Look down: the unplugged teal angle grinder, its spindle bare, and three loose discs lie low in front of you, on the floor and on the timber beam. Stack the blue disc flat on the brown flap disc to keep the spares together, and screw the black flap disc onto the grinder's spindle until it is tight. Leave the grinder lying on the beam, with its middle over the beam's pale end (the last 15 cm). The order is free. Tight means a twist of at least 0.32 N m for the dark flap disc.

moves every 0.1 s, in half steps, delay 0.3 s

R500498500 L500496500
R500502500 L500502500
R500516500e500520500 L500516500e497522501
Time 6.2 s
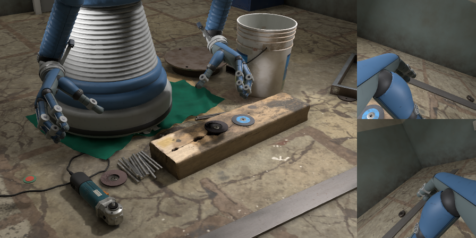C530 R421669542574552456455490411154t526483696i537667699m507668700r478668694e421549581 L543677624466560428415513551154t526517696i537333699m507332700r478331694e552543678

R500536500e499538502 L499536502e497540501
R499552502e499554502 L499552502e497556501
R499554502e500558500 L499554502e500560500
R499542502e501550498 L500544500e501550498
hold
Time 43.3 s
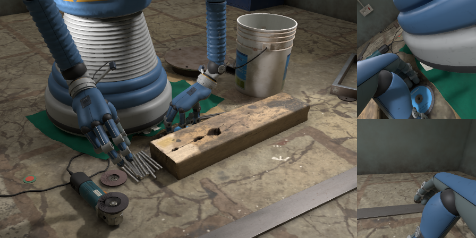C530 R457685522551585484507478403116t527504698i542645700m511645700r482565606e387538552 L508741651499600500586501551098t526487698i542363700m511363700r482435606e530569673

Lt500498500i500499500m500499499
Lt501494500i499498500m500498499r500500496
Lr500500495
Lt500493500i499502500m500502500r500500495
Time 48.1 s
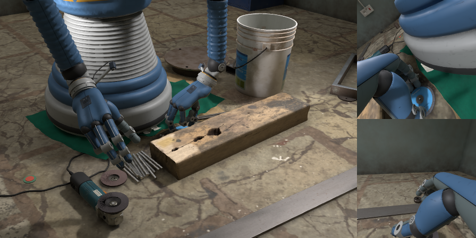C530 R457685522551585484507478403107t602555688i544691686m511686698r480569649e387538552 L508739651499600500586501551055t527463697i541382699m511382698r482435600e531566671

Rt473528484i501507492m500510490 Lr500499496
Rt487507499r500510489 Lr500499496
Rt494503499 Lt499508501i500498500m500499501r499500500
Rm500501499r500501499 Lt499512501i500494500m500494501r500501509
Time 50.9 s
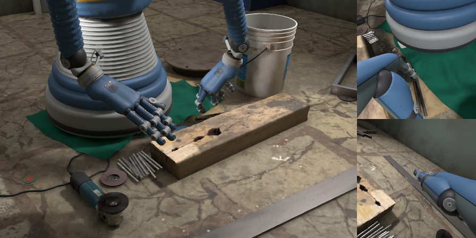C530 R461687556512599511590494457046t593665618i547729654m508745663r469731655e409518553 L549721688521588542583461540150t526513698i542337700m511337700r482435607e534549659

R513500563497452520500
R515500564497452520500
R513498563497450520500
R513500563497450520500
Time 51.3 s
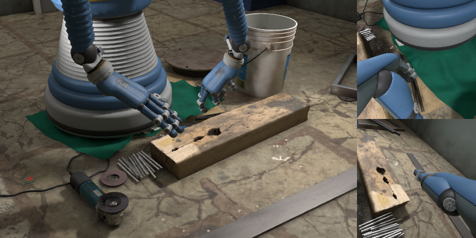C530 R462688566497599511598505481046t593665618i547729654m508745663r469731655e419514557 L549721689522587543583460538150t526513698i542337700m511337700r482435607e533549658

R512500565497450520500
R512500565497452520500
R511500567497452520500
R512502565497452520500
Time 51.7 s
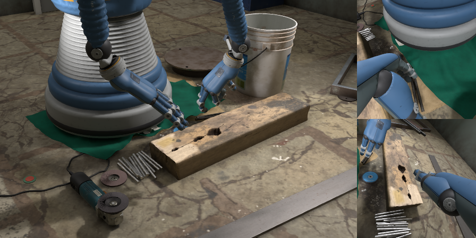C530 R464689576482598506598517511046t593665618i547729654m508745663r469731655e428512562 L549721689522587543583460538150t526513698i542337700m511337700r482435607e533549658

R512502565496452520500
R512502565496452520500e589502580
R510502566496452520500e611498609
R510502566496450520500e621502631
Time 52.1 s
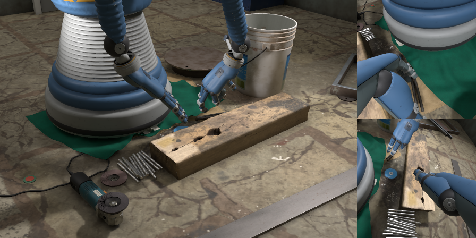C530 R465689585472596500591527532046t593665618i547729654m508745663r469731655e434511567 L549721689523587543583460538150t526513698i542337700m511337700r482435607e533549658

R509502568497450520500e620510645
R507504568497452520500e606514645
R506508563496458518500e582520626
R504514558497464516500e555532594
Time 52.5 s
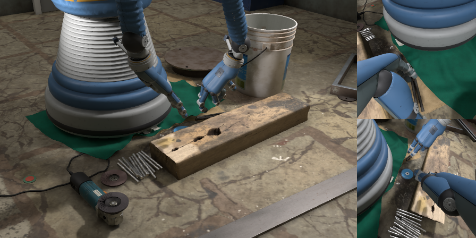C530 R466690594464593490577536553046t593665618i547729654m508745663r469731655e450511582 L549721689522587543583460538150t526513698i542337700m511337700r482435607e533549658

R506530552496472511500e527546559
R504550550497480509500e506562538
R503568547e494580525
R504580546e485592520
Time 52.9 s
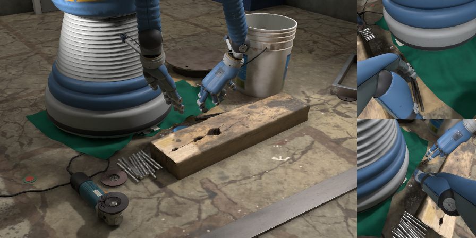C530 R467692602459589481560542567046t593665618i547729654m508745663r469731655e461514598 L549721689522587543583460538150t526513698i542337700m511337700r482435607e533549658

R502580539e482594517
R501576528e475586511
R501570517
R499566510
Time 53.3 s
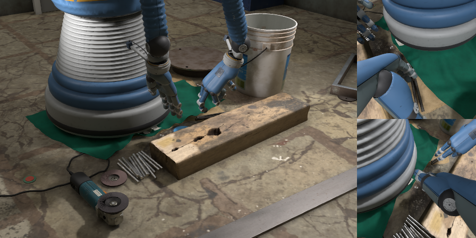C530 R467704609456587478555545570046t593665618i547729654m508745663r469731655e460526603 L549721689523587543583460538150t526513698i542337700m511337700r482435607e533549658

R498562506
R497556503
R497540501
hold
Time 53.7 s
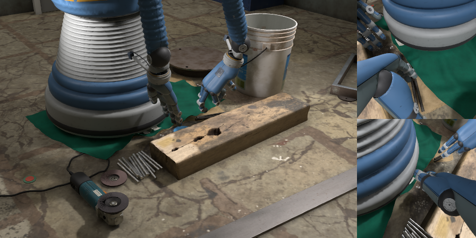C530 R467715611456587478555545570046t593665618i547729654m508745663r469731655e457537606 L549721689523587543583460538150t526513698i542337700m511337700r482435607e533549658

hold
hold
hold
hold
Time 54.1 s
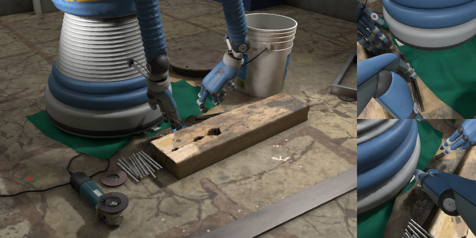C530 R467719611457588478556545570046t593665618i547729654m508745663r469731655e455543608 L549721689523587543583460538150t526513698i542337700m511337700r482435607e533549658

hold
hold
hold
R498500499
hold
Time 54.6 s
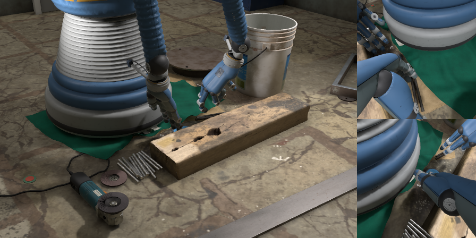C530 R467719611458588478556545570046t593665618i547729654m508745663r469731655e455543607 L549721689522587543583460538150t526513698i542337700m511337700r482435607e533549658

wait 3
Lt505497501i500497499m500499500
Lt545473502i501486495m500487499r500501508
Lt586425485i503459479m499469495r498490547
Lt586384454i504447466m498445483r492429583
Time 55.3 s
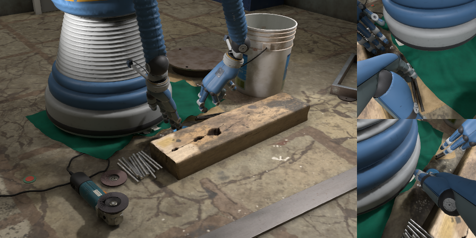C530 R467719611458588478556545570046t593665618i547729654m508745663r469731655e455543607 L549721689522587543583460538149t528512698i542336699m511337700r482435607e533549658

Lt533368429i504454463m497438468r491358553
Lt481399439m498458473r490358500
Lt468446467m499479482r494417470
Lt482482489i500497496m499492492
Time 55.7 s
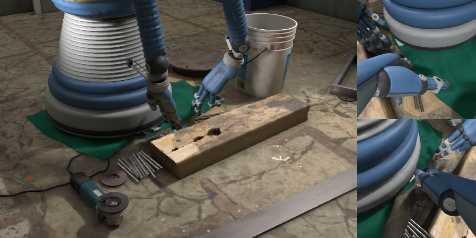C530 R467719611458588478556545570046t593665618i547729654m508745663r469731655e455543607 L549721689522587543583460539074t625372641i547276661m509268675r473326691e533549658

Lt488493497r499487487
R500502500 L497504501
R498516499 L497516501
R496530499 L499530504501498498500t499498498
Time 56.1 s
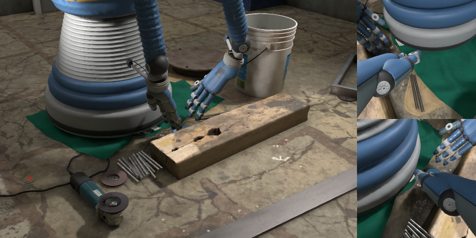C530 R467719611458588478556545570046t593665618i547729654m508745663r469731655e455543607 L549721689522587543583460539049t597338620i547271654m508255663r470275662e533549658

R494540498 L498540506
R497542497 L498542506
R498536499 L499536504
R500528500 L499528502498500499500
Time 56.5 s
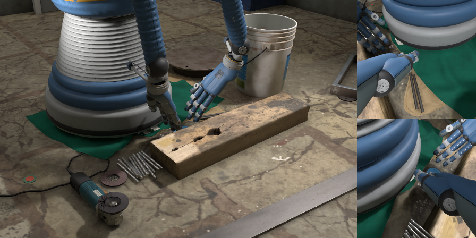C530 R467723611457588478556545570046t593665618i547729654m508745663r469731655e453548609 L549725689522587544583459539046t593335619i547271654m508255662r469269655e532553660

R500522500 L500522500
R500516500 L498516499
R501510503 L497508497
R503504505 L495502496
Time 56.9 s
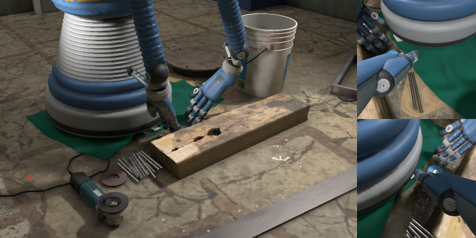C530 R467728611457588478556545570046t593665618i547729654m508745663r469731655e450554611 L549730689522587544583459539046t593335618i547271654m508255662r469269655e530559664

R506500506 L493498496
R508498507 L492498493
R508498509 L492498493
L494496494
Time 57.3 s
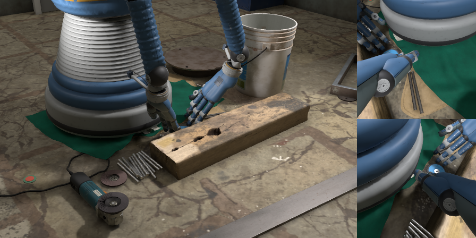C530 R467730611457588478556545570046t593665618i547729654m508745663r469731655e449556612 L549732689522587544583460539046t593335618i547271654m508255662r469269655e530560665

R503496505
Lm500500499
Rm500502497
Rm500503497 Lm500499498
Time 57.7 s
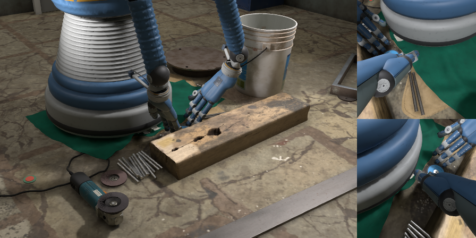C530 R468730612458588478556545570045t593665618i547729654m508743664r469731655e450556613 L548732688522587543583460539045t593335618i547271654m508256664r469269656e529560664

Rm500503496 Lm499499499
Rm499503496
Rm499504496 L496498499r500499499
R501496503
R503496505m500504495 L495496496m499498498r500498498
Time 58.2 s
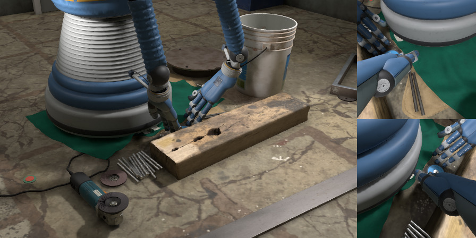C530 R468730612458588478556545570045t593665618i547729654m508743664r469731655e450556613 L548732688522587543583460539045t593335618i547271654m508257663r470270656e529560664

R504494506m500504494 Lr499498498
R503492505 L497492497
R501488503m500505493e499498491 L497488497m499497497r499498497
R501484503m500506493 L497484497
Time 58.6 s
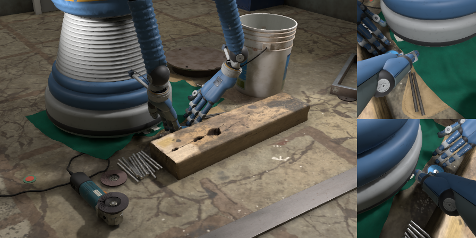C530 R468730612457588478556545570045t593665618i547729654m507743665r469731655e450556613 L548732688522587543583460539045t593335618i547271654m508257664r470270657e529560664

R501482503m501505494 L497480497
R503480503 L497480497m499497496r499497497
R503480503m501505494 L497478497
R503480503 L497480497m499497496
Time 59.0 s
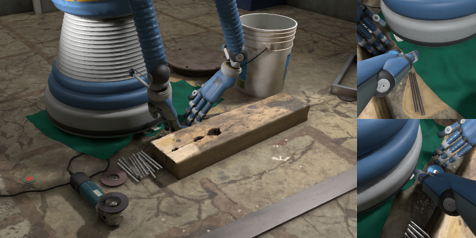C530 R468729612457587477556546569045t593665618i547729654m507743663r469731655e451554613 L548731688523587544583459539045t593335618i547271654m508256664r470270656e529559663

Lm499497496
Lr499497496
hold
R501496504
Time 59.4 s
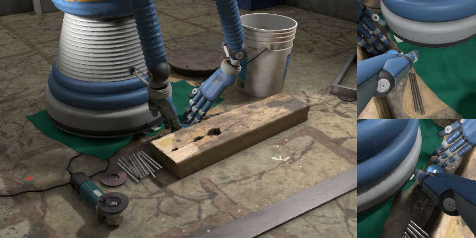C530 R468727612457587477556546569045t593665618i547729654m508743664r469731655e452551612 L548728688523587544582458539045t593335618i547271654m508256663r470269656e529556661

Rm500506493 Lm499497497
Lr499498497
R503490505 L495488496e511494504
R503478505m501506493 L495476496
R503460503m501507493e509464473 L495460496
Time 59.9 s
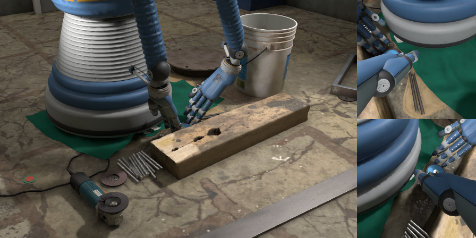C530 R468726612457587477556546569045t593665618i547729654m507744663r469731655e452551612 L548728688523587544582458538045t593335618i547271654m508255662r470269655e529556661

R503444503 L496444494
R503432503 L497432495
R503424505m501507490 L496424494
R503422505m501508490 L496422494
